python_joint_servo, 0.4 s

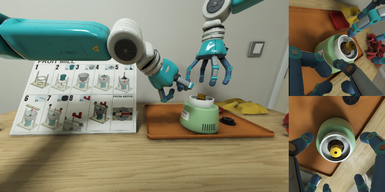R joints 115 60 -108 92 -61 76 64, 499 -248 177, -1 0 -100, -94 34 1, 100, tips 0 -57 123, 57 0 123, 0 57 123, -57 0 123. L joints 84 26 -72 100 -133 43 44, 479 -143 153, 41 -74 -53, 23 -48 85, 6, tips 0 0 123, 19 0 91, 0 -19 91, -19 0 91. Torso joints 404. Base. Camera 171 -7 206, 97 -7 -24, -7 -100 0
right.servo_j([2.015, 1.048, -1.886, 1.598, -1.059, 1.322, 1.119])
right.gripper.move(0.100)
right.move_thumb(0.000, -0.057, 0.123)
right.move_index(0.057, 0.000, 0.123)
right.move_middle(0.000, 0.057, 0.123)
right.move_ring(-0.057, 0.000, 0.123)
left.servo_j([1.468, 0.452, -1.264, 1.744, -2.318, 0.742, 0.769])
left.gripper.move(0.006)
left.move_thumb(0.000, 0.000, 0.123)
left.move_index(0.019, 0.000, 0.091)
left.move_middle(0.000, -0.019, 0.091)
left.move_ring(-0.019, 0.000, 0.091)
torso.move(0.404)
base.move(0.000, 0.000, 0.000)

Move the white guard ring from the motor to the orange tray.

right.servo_j([2.010, 1.037, -1.905, 1.580, -1.054, 1.308, 1.014])
left.servo_j([1.401, 0.420, -1.241, 1.753, -2.479, 0.741, 0.866])
left.move_thumb(0.000, -0.001, 0.124)
left.move_middle(0.000, -0.020, 0.092)
base.move(0.000, 0.000, 0.001)
